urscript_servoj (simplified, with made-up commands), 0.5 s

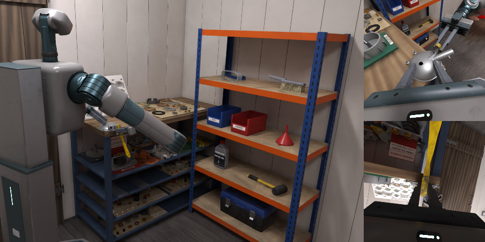R joints 45 34 -70 98 -66 28 -68, 564 68 872, 9 96 -27, -100 8 -5, 21. L joints 87 65 -115 126 -137 23 36, 559 190 906, 47 -59 -65, -78 -63 0, 58. Torso joints 715. Base. Camera -823 -1152 1470, 84 47 -28, 50 -86 4
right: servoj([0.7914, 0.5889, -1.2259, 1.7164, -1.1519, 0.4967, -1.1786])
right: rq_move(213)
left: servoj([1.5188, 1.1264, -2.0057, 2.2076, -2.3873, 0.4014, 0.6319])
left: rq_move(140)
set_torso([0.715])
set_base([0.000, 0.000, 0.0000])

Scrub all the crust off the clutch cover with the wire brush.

right: servoj([0.8587, 0.5877, -1.2745, 1.7603, -1.2129, 0.4588, -1.0551])
right: rq_move(254)
left: servoj([1.5055, 1.1077, -2.0103, 2.1957, -2.3917, 0.4157, 0.6379])
set_torso([0.714])
set_base([0.000, 0.000, 0.0001])
